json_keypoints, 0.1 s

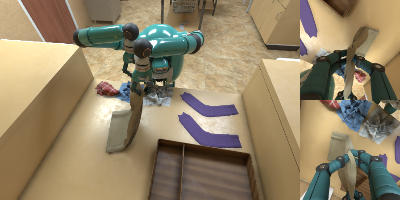R 386 -147 322, 4 -9 -100, -41 91 -10, 0, tips 0 -8 143, 12 7 145, -12 8 145. L 521 -88 323, 5 -9 -99, 40 -91 10, 2, tips 0 10 143, 12 -9 145, -12 -9 144. Base. Camera 1028 -7 878, -64 -6 -77, -3 100 -5
{"right": {"points": [381.6, -135.8, 441.7, 390.0, -156.0, 323.3, 381.8, -137.9, 321.3], "thumb": [0.0, -8.0, 142.6], "index": [11.5, 7.4, 145.0], "middle": [-11.5, 8.2, 145.1]}, "left": {"points": [515.0, -76.6, 442.5, 525.3, -97.7, 324.3, 516.6, -77.6, 322.0], "thumb": [0.0, 9.8, 142.8], "index": [11.5, -9.3, 144.6], "middle": [-11.5, -9.2, 144.4]}, "base": [0.0, 0.0, 0.000]}

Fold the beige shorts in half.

{"right": {"points": [377.1, -136.4, 465.3, 392.2, -160.8, 348.4, 382.3, -143.4, 345.2], "thumb": [0.0, 7.9, 133.8], "index": [11.5, -6.2, 138.7], "middle": [-11.5, -6.1, 138.2]}, "left": {"points": [505.9, -66.4, 467.1, 521.4, -91.8, 350.4, 512.0, -74.5, 347.1], "thumb": [0.0, -7.1, 134.8], "index": [11.5, 3.8, 138.7], "middle": [-11.5, 2.8, 139.0]}, "base": [0.1, 0.0, 0.000]}
